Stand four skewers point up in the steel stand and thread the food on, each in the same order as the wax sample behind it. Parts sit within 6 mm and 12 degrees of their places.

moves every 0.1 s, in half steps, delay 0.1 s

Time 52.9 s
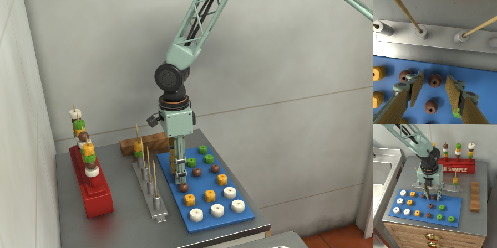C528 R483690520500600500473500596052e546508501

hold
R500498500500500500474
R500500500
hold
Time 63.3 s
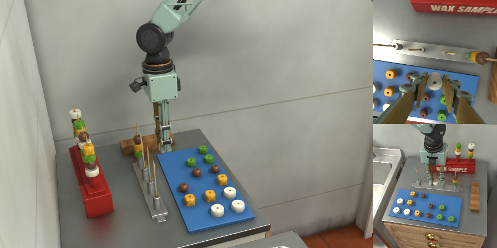C528 R472661524501600499471502596036e554497498

R458476591
R462478583
R471482561
R481490539
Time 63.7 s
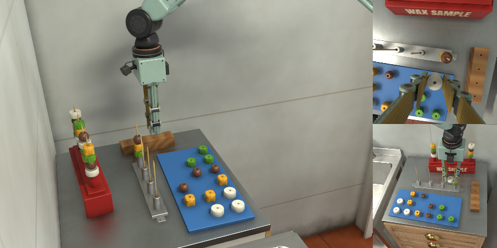C528 R463656543501600498470502595036e552502508

R491498517
hold
hold
hold
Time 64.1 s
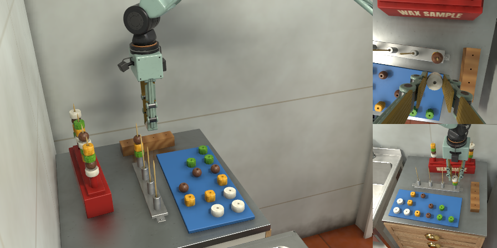C528 R461655546500600499470500595036e552504511

R497488500
R492474497
R483454493
R474446492
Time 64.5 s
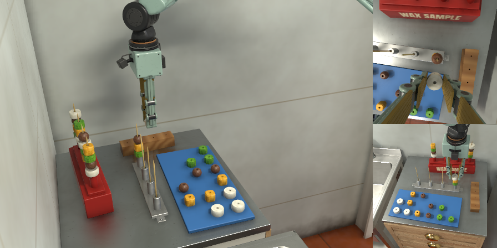C528 R460652546500600500470500595036e552503510

R457456488
R447480483
R455510486
R474524492
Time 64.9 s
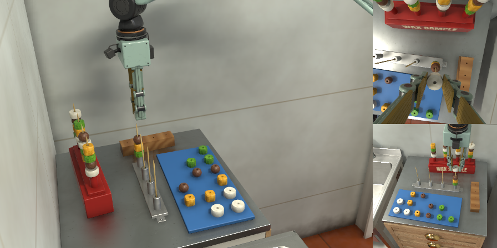C528 R451644543501600500470501595036e550504508

R489528497
R496528498
R500534500
R501540501
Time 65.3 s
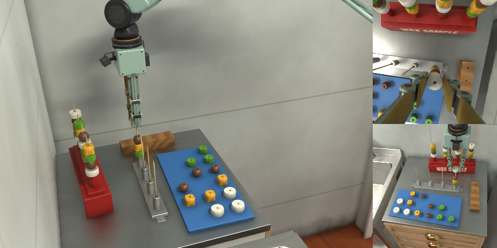C528 R449650542500600500470500595036e547509507

R501548501
R500546500
R500534500
R500518500501498501511
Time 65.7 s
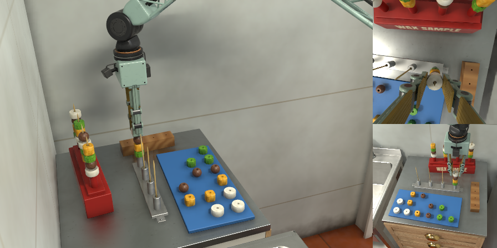C528 R449659542500600499470501595036e544513509

R500506500
R500502500500500500500
hold
hold
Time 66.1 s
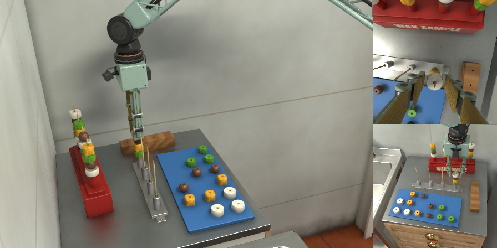C528 R449661542500600500470500595047e544514509

hold
R514500504
R532500509500500500505
R558500510
R574504501
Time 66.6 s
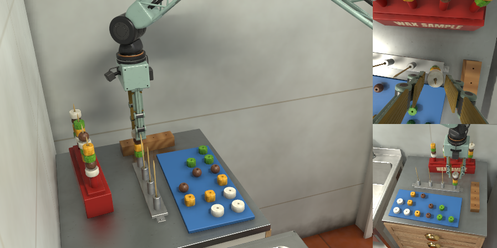C528 R452661543500600500470500595047e545512509

R574518468
R564530434501502499500
R556540412
R556542407500502497500
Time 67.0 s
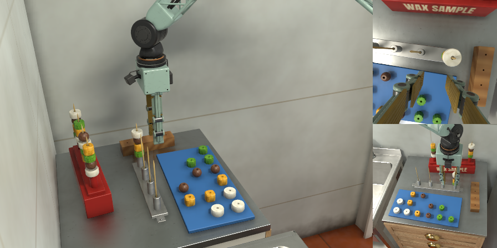C528 R467665538499600500470500595052e552503507

R554542408
R554542408497502497500
R554540411
R551538419497502497500
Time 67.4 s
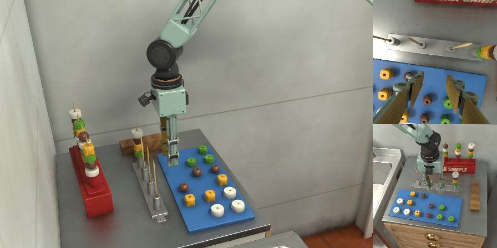C528 R478674518499600501472499596052e552498497

R536528438
R522518461
R511508482
hold
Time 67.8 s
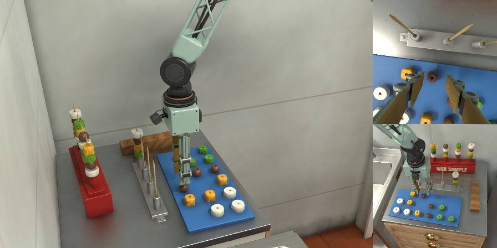C528 R487680505499600501472499596052e551497490

hold
hold
R499512501
R500524500
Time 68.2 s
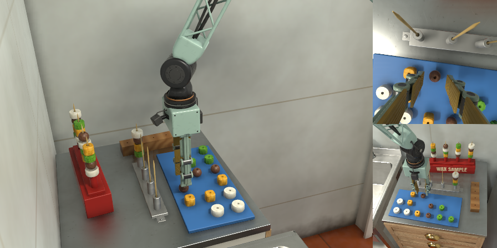C528 R487680504500600500472500596052e551497490

R500538500
R500542500
R500538500
R500528500
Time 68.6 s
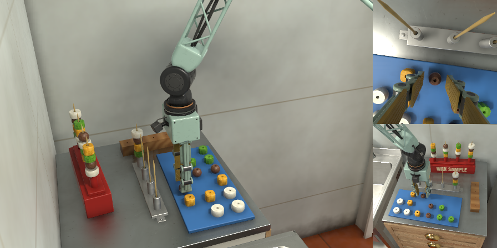C528 R487687504500600500472500596052e547502491

R500514500
hold
hold
R500500500500500500474
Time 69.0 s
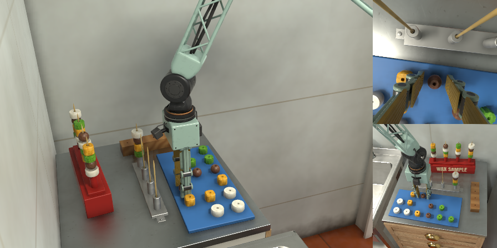C528 R487691504500600500472500596052e545505492

R500500500
hold
hold
hold
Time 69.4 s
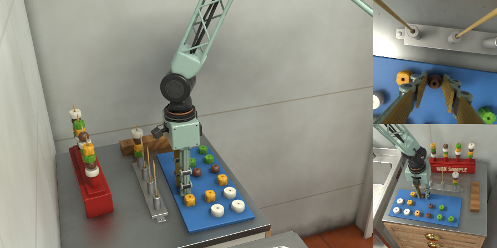C528 R487691504500600500472500596031e545504492

hold
hold
R500500500500500500496
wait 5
R500486500
R499468501
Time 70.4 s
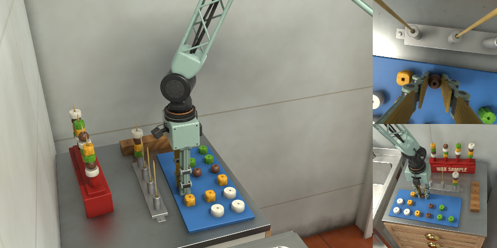C528 R487691504500600500472500596029e545504492

R495440507
R488422516
R473414533
R458418549500498497500
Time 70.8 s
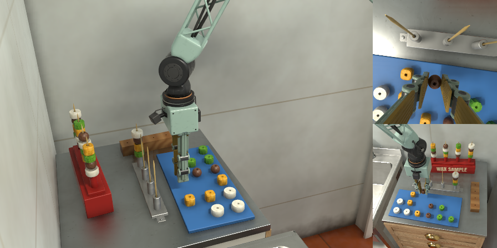C528 R485677507499600500472500596029e551497491

R446428559
R444434564500498500500
R444438564501498501500
R450442558501498501500
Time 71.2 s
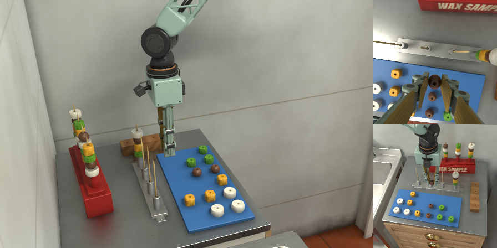C528 R475662519501600499471501596029e555495496

R462458545
R474476528501498501500
R487490512
hold
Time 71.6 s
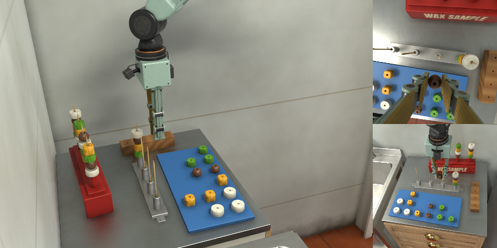C528 R467654527501600499470501595029e555496500

hold
hold
R496490498
R490478498
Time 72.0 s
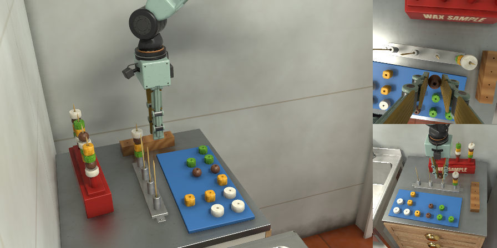C528 R467653527500600500470500595029e555495499

R479462495
R466454493
R454464488
R446484484
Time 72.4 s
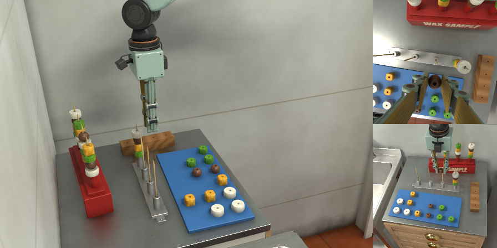C528 R462645526500600500470500595029e556494498

R457510488
R475524493
R492532497
R497536500
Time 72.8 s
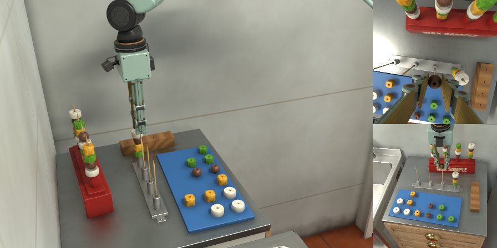C528 R455647523501600500470501595029e551500497

R500550500
R503568500
R503590500
R503598500501500501500
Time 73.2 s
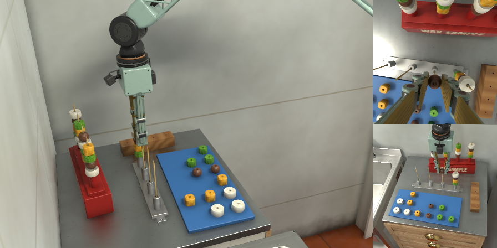C528 R455659523501600499470501595029e547504498

R503592500
R501580499
R501554499
R500530500501500501511
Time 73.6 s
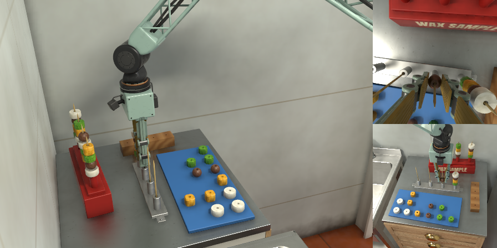C528 R455678523501600500470500595029e540514500

R503510500
R500504500
R500500500
hold
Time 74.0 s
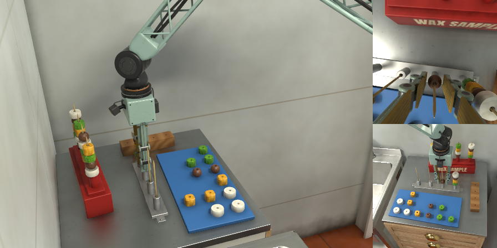C528 R455680523500600500470500595041e539516500

hold
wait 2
R514500504
R532500509500500500511
R559498512
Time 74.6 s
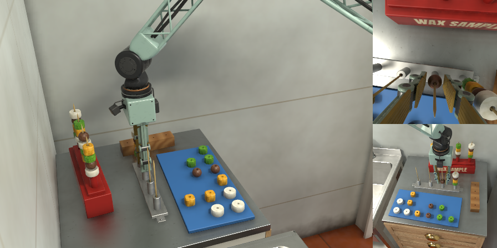C528 R456680523500600500470500595041e540515500

R583496509
R597496488
R600498464499502499500
R599500449
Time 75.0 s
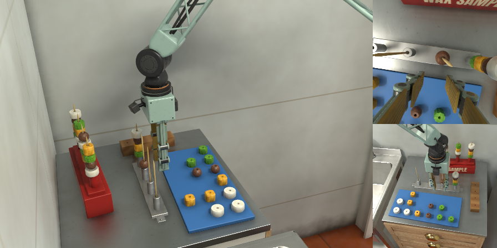C528 R472680524499600500470499595052e547506501

R598500444
R598500444499502496500
R598500444
R596500446
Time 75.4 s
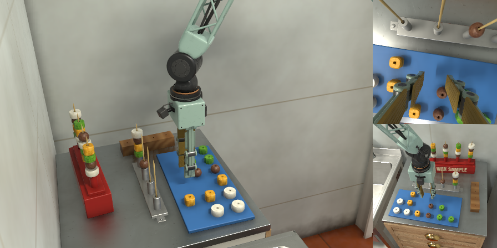C528 R493680514498600501471499596052e554495496

R595502444
R592502447499502496500
R585502453
R564500464
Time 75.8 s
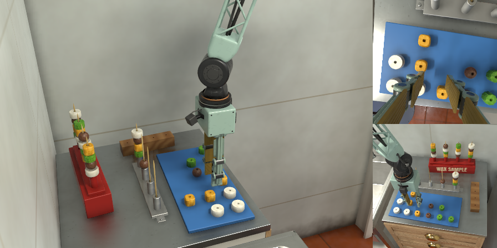C528 R513680503498600501472498596052e561488490

R538502476
R518500490
hold
hold
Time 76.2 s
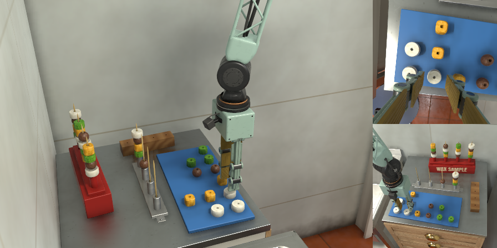C528 R523680497498600501472499596052e563485488

hold
R500512500
R500524500499500499500
R500536500
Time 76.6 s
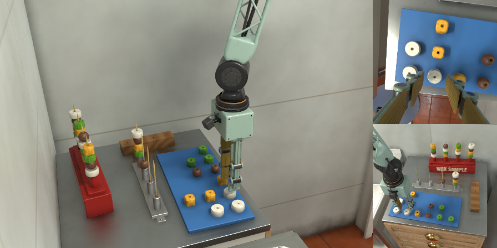C528 R523681497500600500472499596052e562485488

R500540500
R499538499
R497530500
hold
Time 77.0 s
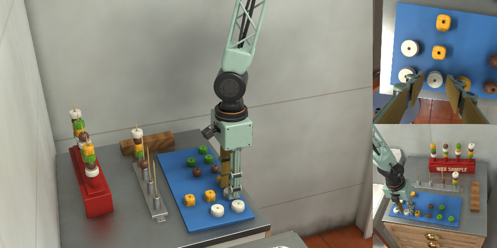C528 R522689497501600500472500596052e556492490

R500504500
hold
R500500500500500500481
hold
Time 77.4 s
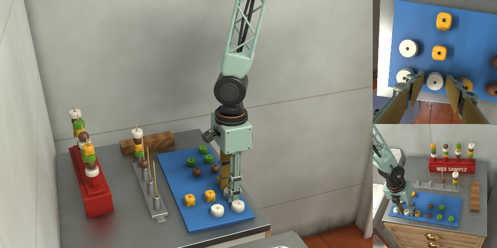C528 R522691497500600500472500596052e555493490

hold
hold
hold
hold
hold
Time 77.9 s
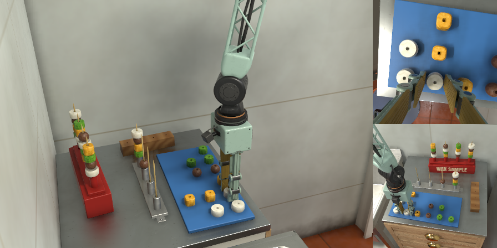C528 R523691497500600500472500596038e555493490

hold
hold
R500500500500500500495
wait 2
R500484500
R499466501
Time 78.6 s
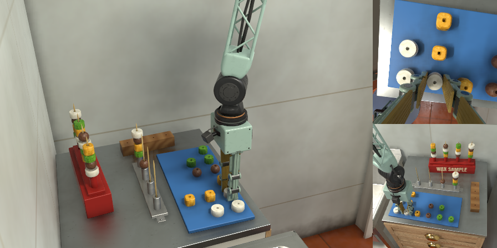C528 R523691497501600500472500596036e555493490

R488438508
R472422517
R445424531
R423440543
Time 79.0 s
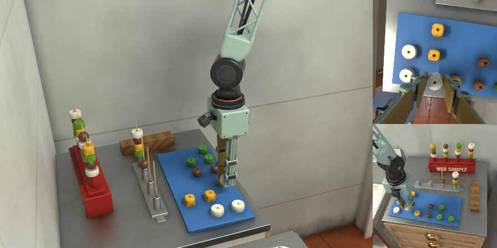C528 R519677500500600500472500596036e563485489

R408456550
R405460553500498500500
R404462554
R404464554501498504500
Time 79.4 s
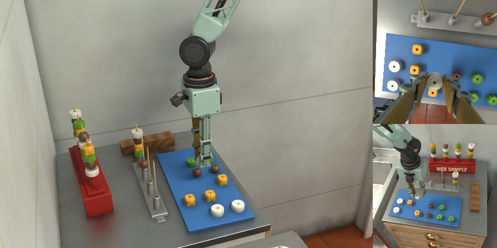C528 R500667510502600499472502596036e564485492

R404462554
R404462554
R407464552503498503500
R414466548
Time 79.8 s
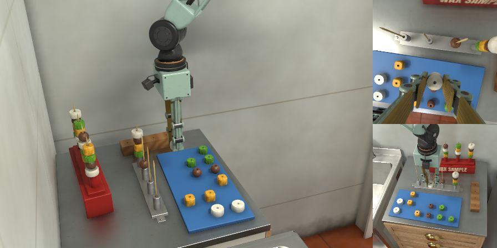C528 R480658520502600499471502596036e560490497

R436476536
R459486523
R480494510
hold
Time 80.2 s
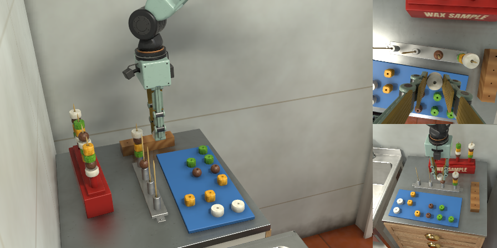C528 R468654527501600499470501595036e555496500

hold
hold
R497492500
R492480497
